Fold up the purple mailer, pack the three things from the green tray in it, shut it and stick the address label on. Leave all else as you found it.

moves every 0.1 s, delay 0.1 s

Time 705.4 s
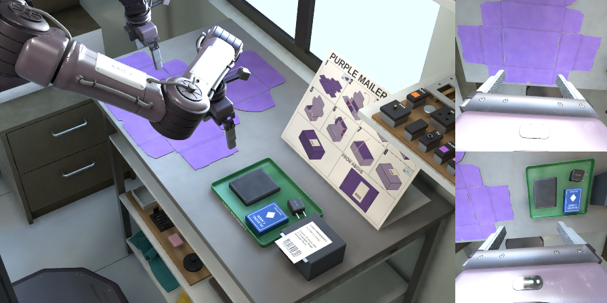C544 R495765549511599508554500416110e477680468 L444765629511599507554500416110e365676628

B527557500
B526553501
B524549501
B522545501
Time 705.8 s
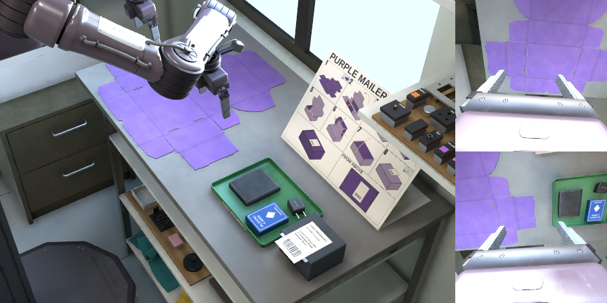C544 R492765577512599508554500416110e474680496 L440765657511599507554500416110e361676656

B519540500
B517534500
B514528500
B510522500
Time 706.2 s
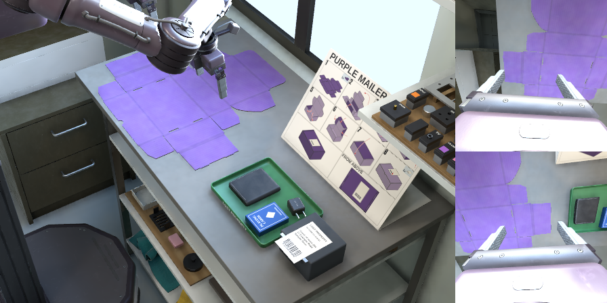C544 R490765596511599508554500416110e472680516 L438766676511599507554500416110e359676676

B507515500
B504508500
hold
hold
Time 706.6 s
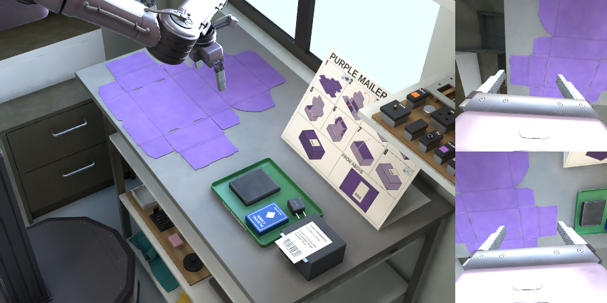C544 R489765602511599508554500416110e471680524 L437765682511599507554500416110e358676684

hold
hold
hold
hold
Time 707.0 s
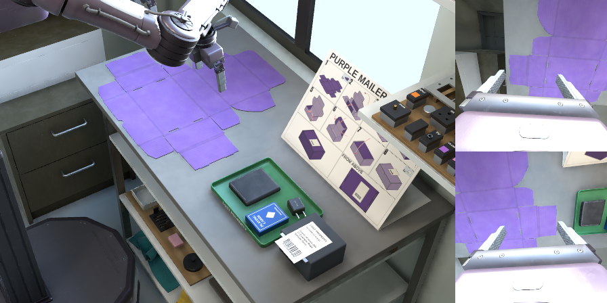C544 R489765601511599508554500416110e471680524 L437765681511599507554500416110e358676684

R499502499e500503503 L499502499e503504499
R499508498e500509503 L499508498e503510499
R499515498e500516503 L499514498e503516499
R500521499e499520503 L500520499e504520499
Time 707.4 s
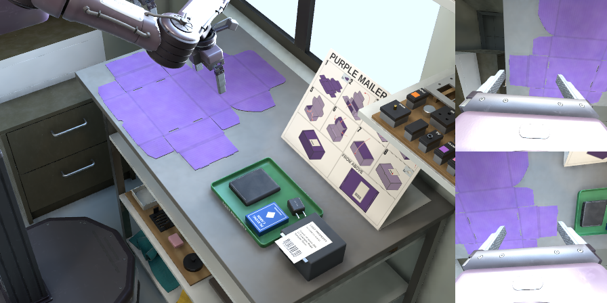C544 R489768601511599508554500416110e471682524 L437768681511599507554500416110e358678684

R500525499e499522503 L500525499e504523498
R499524499e499522503 L499524499e504523498
R498520500e500521503 L499521499e503521499
R499518500e500520503 L499518499e503521499
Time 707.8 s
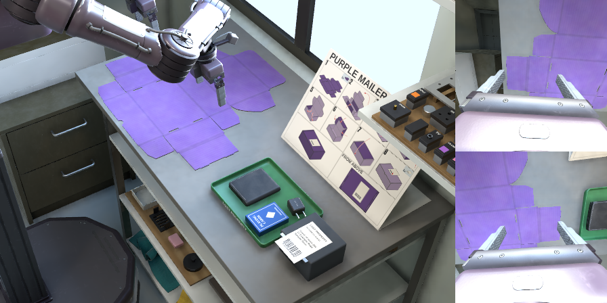C544 R489779601511599508554500416110e470692524 L437779681511599507554500416110e358687683

R499518499e500520503 L499518499e503521499
R499519498e500520503 L499519499e503520499
R500518499e500520503 L499518499e503520499
R500519499e500520503 L500518500e503520499
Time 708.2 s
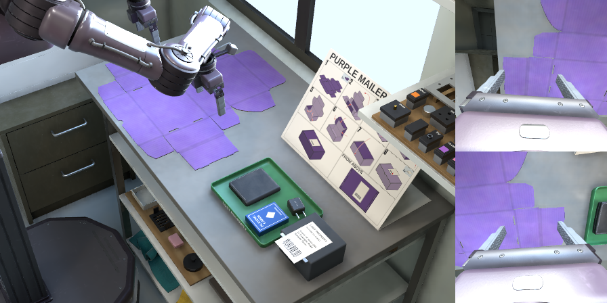C544 R489788601511599508554500416110e470701524 L437788681511599507554500416110e358696683

R499519499e500520503 L500519500e503520499
R499519499e500520503 L499519499e503520499
R499518499e500520503 L499518498e503520499
R499515499e501519502 L499515499e503519500
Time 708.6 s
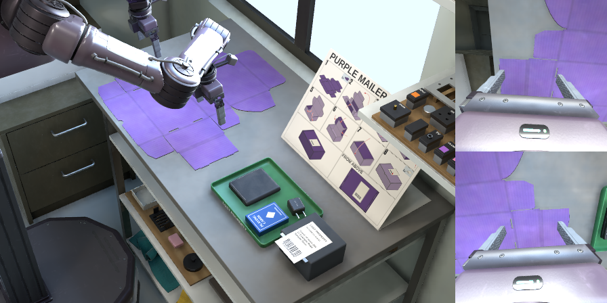C544 R489797601511599508554500416110e470710524 L437797681511599507554500416110e358705683

R499510499e501515502 L499510499e502516500
hold
hold
hold
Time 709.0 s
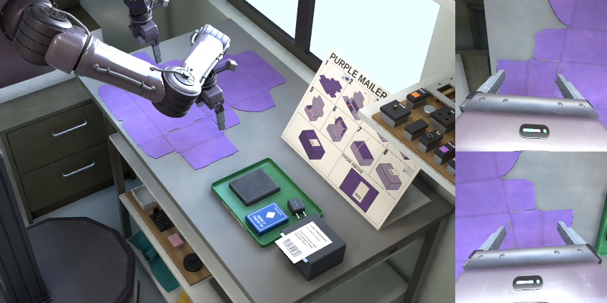C544 R489800601511599508554500416110e471716524 L437800681511599507554500416110e358711684

L499500499
hold
R501500500500500500460 L501500500500500500460
R505501502500500500460 L505501501500500500460
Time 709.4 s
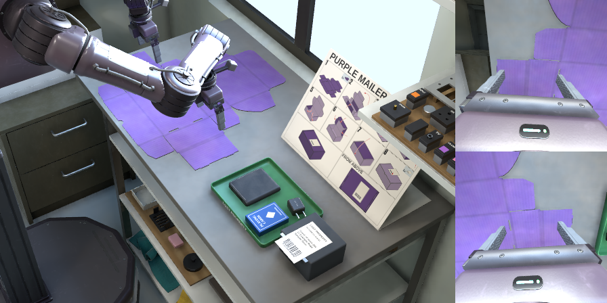C544 R489801601511599508554500416110e471716524 L437800681511599507554500416110e358711684

R509502504501500500460 L509502503500500500460
R513504506 L513504505500500499500
R516505507500500500460 L516505507
R517505508500500500460 L517506507500500499460
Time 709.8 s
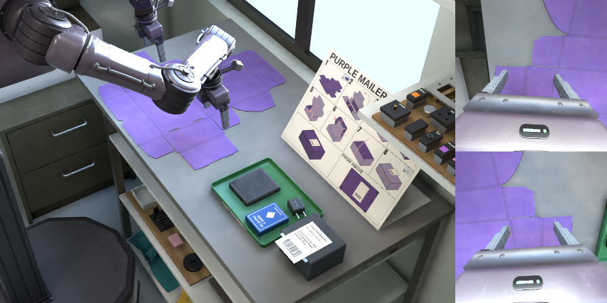C544 R494802604511599508554501416086e471715526 L442802683512599507554499416091e362712682

R517506508501500500460 L516506506499500500460
R516508507501499500460 L514508506499500500460
R514511506501499500460 L514510506500500499460
R511514505501500500464 L511514504500499499460
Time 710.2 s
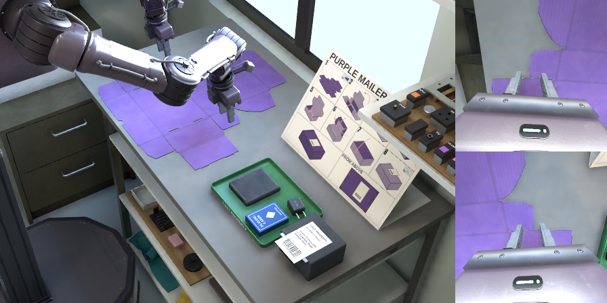C544 R501806608510599509555502417028e470715533 L449806687512599506554498416033e369713679

R508515503 L507515503
R504514501 L503514501
R500512500 L501511500
R499510499 L500510499
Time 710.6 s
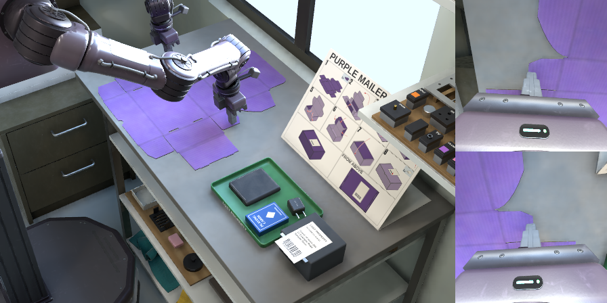C544 R505813609510599509555502416000e468716538 L453813688512599505555498416000e375715675

R499508499 L500508499500500499500
L499504499
R501505498 L500504499
R506505497 L506504497
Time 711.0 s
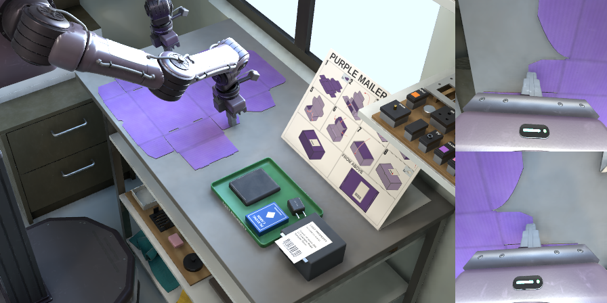C544 R505814609511599510555503416000e467717540 L453814688514599506555497416000e376716674

R514504494 L515504495
R524505491 L525504492500501500500
R529505489500501500500 L531505490
R526505490 L527505491
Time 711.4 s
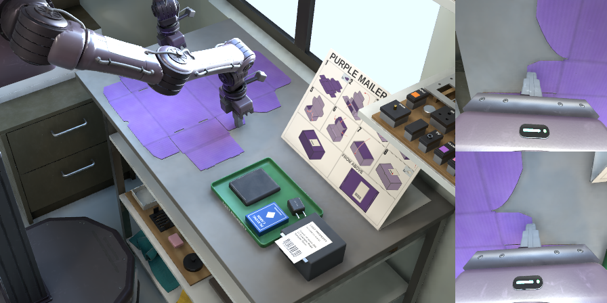C544 R511814608510599510555503417000e467716543 L460814687513599506554498416000e383715670

R519505492 L520505493
R510505494 L510505495
hold
R501504496
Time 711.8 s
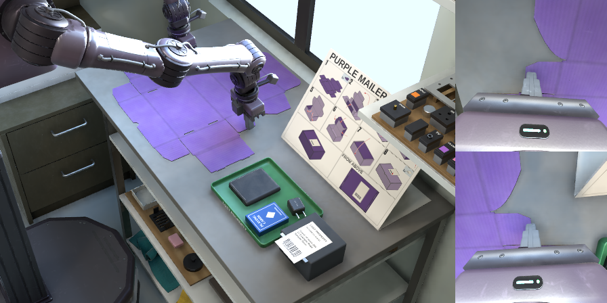C544 R518814606510599510555503416000e466714548 L467814685513599506554498416000e394714661

L500504497
R501503496 L500503497
R501499495 L499499498
R501494493 L495494501
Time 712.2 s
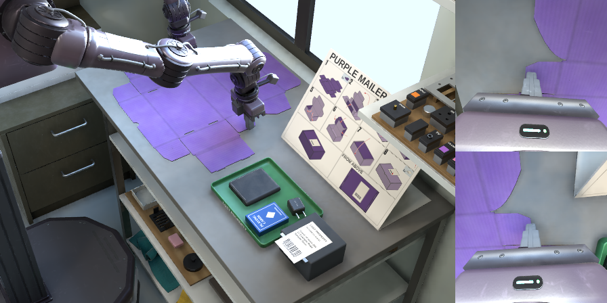C544 R518814606510599510554503416000e466714548 L467814685513599506554498416000e394714661

R499494486 L483493509
R496496484 L474496514
R496502488 L480503510
R497507497 L492509502
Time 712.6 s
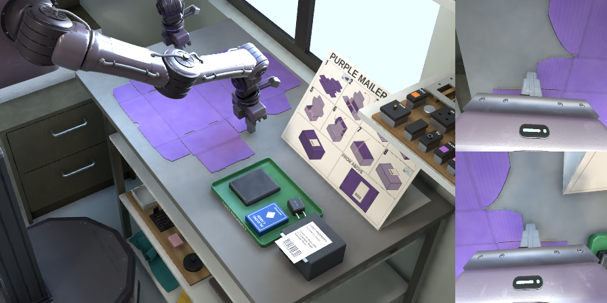C544 R519813601510599510554503416000e469715539 L462813689513599506554498416000e385714669

R499507500 L499507499
R499502500 L501502499
R497501502 L502501496
R495501505 L504501494
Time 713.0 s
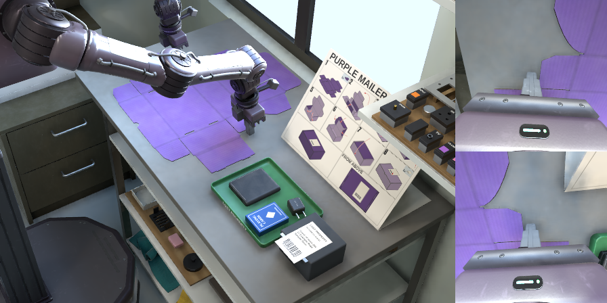C544 R518815600510599510554502416000e468715540 L460815689513599506554498416000e385715669

R494501507 L505501492
R494501507 L503501493
R495501506 L502501494
R496500504 L500499498
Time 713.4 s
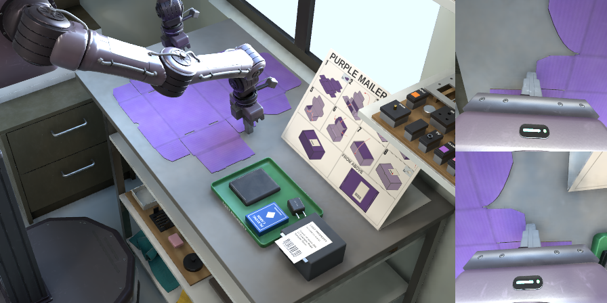C544 R517815602511599509554502416000e468715541 L462815687513599506554498416000e386715668

R496494504501499501500 L500494498499500499500
R495488504502499501500 L501488497
R494481505503499501500 L502481494498500498500e500491507
R492478507503499502500e506491496 L504477490497501498500e500489506
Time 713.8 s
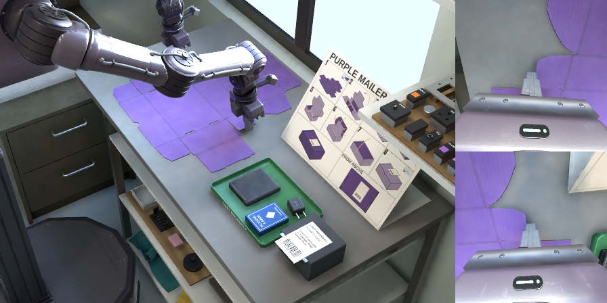C544 R517812603510599510555503416000e469715540 L462812688513599505554497416000e385715669

R491476511504500502500 L506476487496501497500
R492481511504499503500 L506481488496501497500
R499495500504499503500 L499495499496501498500
R506511489504500502500 L492511510497501498500
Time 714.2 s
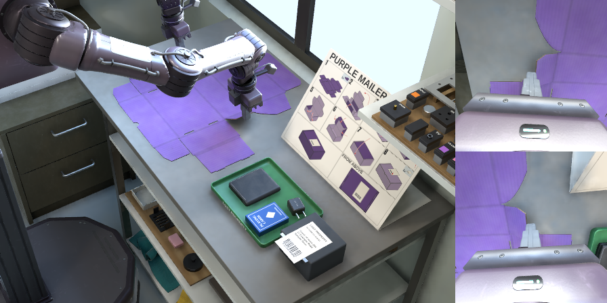C544 R515804605507599514556508417000e471712537 L463804684516599501553492416000e382711673

R507525487503500501500 L491525512498500498500
R502529493502499501500 L494529506498500498500
R497517502502499501500 L500518497498500499500
R493503507503500502500 L504503491497500498500
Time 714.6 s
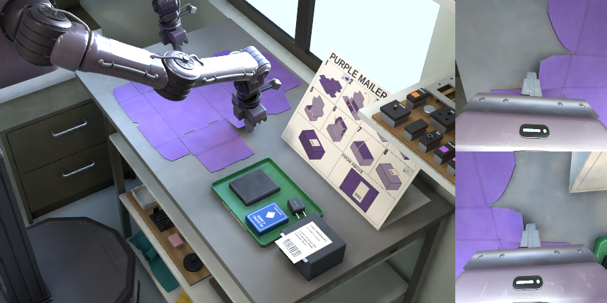C544 R517815602504598518556512418000e470715537 L461815688518598497552488416000e382715671

R492491509507499504500 L506491488494501495500
R492484508510498506500 L505484489490502493500
R490481512513498508500 L508480485487503492500
R487481515514498509500 L509481482487503491500
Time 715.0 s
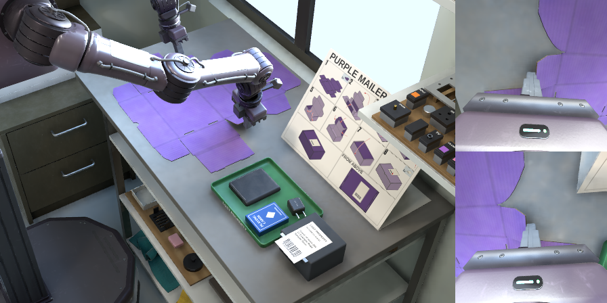C544 R516810605498596528555525420000e470715535 L463810685525596486550475417000e381715672

R485484519513497509500 L511484480487503491500
R486487519511497507500 L511487480489502493500
R487488518507499504500 L511488480493501496500
R486490516502500501500 L510490480498500499500
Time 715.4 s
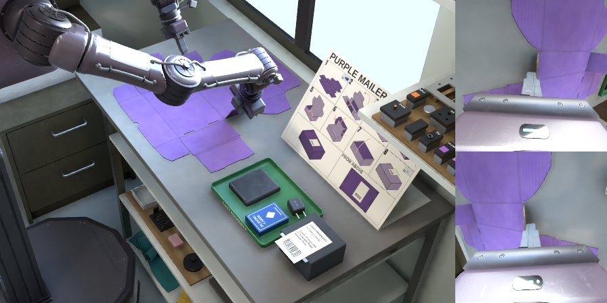C544 R511804613486589544554544428000e470715533 L468804678535589470544456422000e379715673

R486493515498500498500 L509492481503500501500
R489496512496500497500 L507496485505500502500
R494498507 L503498492
R497498502499500500500
